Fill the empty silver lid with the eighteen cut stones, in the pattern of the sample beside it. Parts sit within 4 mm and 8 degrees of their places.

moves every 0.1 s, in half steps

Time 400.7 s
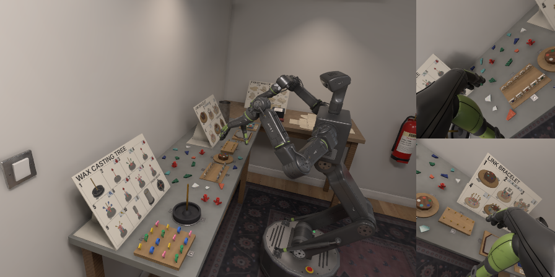C523 R589612626501600500410501543096t515488623i521606624m504606625r487607622l472604602e649576682 L541620528501600500590499457096t515512623i521394624m504394625r487393622l472396602e600623476

R502502501 L504502501
Rm500498500
Ri498500500m500481499r500489501l500498501
Ri496500500m500456485r500458494l502476507
Ri495500500m502446462r502437467l506446496
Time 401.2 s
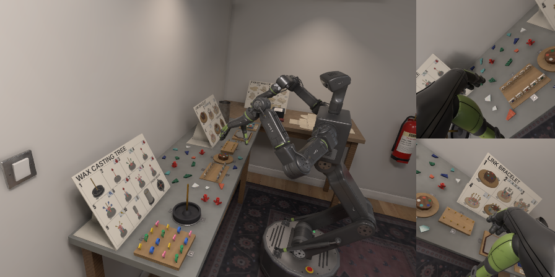C523 R589612626501600500410501543085t515488623i518605624m504571616r487575620l473588608e649576682 L541620528501600500590499457096t515512623i521394624m504394625r487393622l472396602e600623476

Rm502460457r503451448l507440468
Ri498500500m502484470l505463455
Rl501490466
Rm500499494l500500486
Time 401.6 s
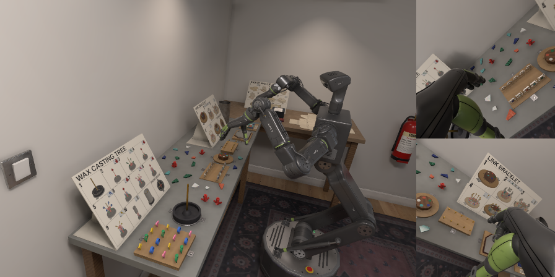C523 R589612626501600500410501543072t515488623i515605624m506544578r490540571l479538564e649576682 L541620528501600500590499457096t515512623i521394624m504394625r487393622l472396602e600623476

Rm500500496r500500498l500502495
R504496501m500500497r500501496l500501497 L502494501
R504482501e501478498 L502480501e495480506
R502464501r500500498e499460498 L504466501e497464503
